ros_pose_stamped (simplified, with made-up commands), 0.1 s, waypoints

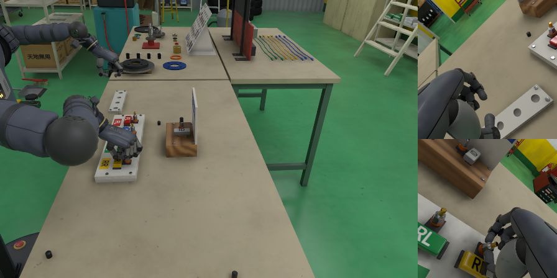R 444 -83 38, 6 -1 -100, 99 -16 6, 3, tips 12 34 107, 19 58 109, 6 45 63, -10 43 56, -22 42 51. L 400 420 123, 5 -1 -100, -96 26 -6, 14, tips 17 -27 106, 18 -67 108, 7 -44 74, -10 -40 66, -21 -39 60. Base. Camera 478 -926 621, 22 82 -52, 97 -24 3
right_pose: {position: {x: 0.4444, y: -0.0834, z: 0.0382}, orientation: {x: 0.760, y: 0.649, z: 0.020, w: 0.024}}
right_gripper: {position: 0.0029}
right_thumb: {thumb_x: 0.0124, thumb_y: 0.0339, thumb_z: 0.1070}
right_index: {index_x: 0.0190, index_y: 0.0583, index_z: 0.1092}
right_middle: {middle_x: 0.0061, middle_y: 0.0453, middle_z: 0.0628}
right_ring: {ring_x: -0.0100, ring_y: 0.0432, ring_z: 0.0558}
right_little: {little_x: -0.0218, little_y: 0.0418, little_z: 0.0513}
left_pose: {position: {x: 0.4002, y: 0.4195, z: 0.1229}, orientation: {x: -0.607, y: 0.794, z: -0.021, w: 0.019}}
left_gripper: {position: 0.0135}
left_thumb: {thumb_x: 0.0174, thumb_y: -0.0269, thumb_z: 0.1059}
left_index: {index_x: 0.0177, index_y: -0.0670, index_z: 0.1076}
left_middle: {middle_x: 0.0067, middle_y: -0.0437, middle_z: 0.0736}
left_ring: {ring_x: -0.0101, ring_y: -0.0401, ring_z: 0.0660}
left_little: {little_x: -0.0211, little_y: -0.0394, little_z: 0.0596}
base: {forward: 0.0000, left: 0.0000, turn_left: 0.000}

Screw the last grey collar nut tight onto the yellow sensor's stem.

right_pose: {position: {x: 0.4446, y: -0.0874, z: 0.0349}, orientation: {x: 0.764, y: 0.644, z: 0.017, w: 0.024}}
right_gripper: {position: 0.0000}
right_thumb: {thumb_x: 0.0124, thumb_y: 0.0329, thumb_z: 0.1069}
right_index: {index_x: 0.0190, index_y: 0.0573, index_z: 0.1092}
right_middle: {middle_x: 0.0061, middle_y: 0.0446, middle_z: 0.0626}
right_ring: {ring_x: -0.0100, ring_y: 0.0420, ring_z: 0.0559}
right_little: {little_x: -0.0212, little_y: 0.0410, little_z: 0.0515}
left_pose: {position: {x: 0.4009, y: 0.4188, z: 0.1231}, orientation: {x: -0.606, y: 0.795, z: -0.021, w: 0.018}}
left_gripper: {position: 0.0125}
left_thumb: {thumb_x: 0.0171, thumb_y: -0.0273, thumb_z: 0.1059}
left_index: {index_x: 0.0170, index_y: -0.0667, index_z: 0.1078}
left_middle: {middle_x: 0.0067, middle_y: -0.0438, middle_z: 0.0734}
left_little: {little_x: -0.0208, little_y: -0.0391, little_z: 0.0597}
